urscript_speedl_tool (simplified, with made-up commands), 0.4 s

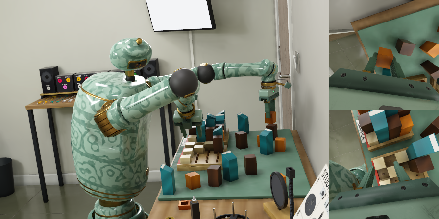R 62 531 1789, 13 87 48, 97 0 -25, 54. L 429 530 1984, 1 100 0, -62 0 -79, 37. Base. Camera 638, -2 23 97, 99 10 0

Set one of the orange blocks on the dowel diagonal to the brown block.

right: speedl(in_tool([-0.115, 0.174, -0.123, -0.25, -0.26, 0.51]), a=5)
right: rq_move(130)
left: speedl(in_tool([-0.036, 0.164, -0.151, 0.00, 0.00, -0.24]), a=5)
left: rq_move(192)
set_base([0.000, 0.000, 0.000])
